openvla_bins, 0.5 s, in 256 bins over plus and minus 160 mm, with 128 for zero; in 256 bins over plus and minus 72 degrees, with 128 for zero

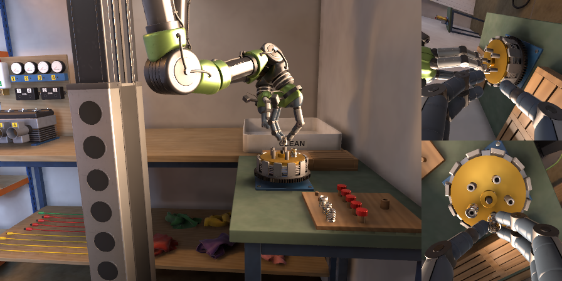R 226 -15 921, 1 98 21, -81 -12 57, 8, tips 0 -12 145, 12 14 146, -12 14 147. L 200 -67 1039, 0 65 -76, -12 76 64, 20, tips 0 19 146, 12 -18 146, -12 -18 147. Base. Camera 1167, -3 -98 -20

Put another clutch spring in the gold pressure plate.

128 128 129 128 128 128 0 128 128 128 128 128 128 128 128 128 128 128 128 128 128 128 41 128 128 128 128 128 128 128 128 128 128 128 128
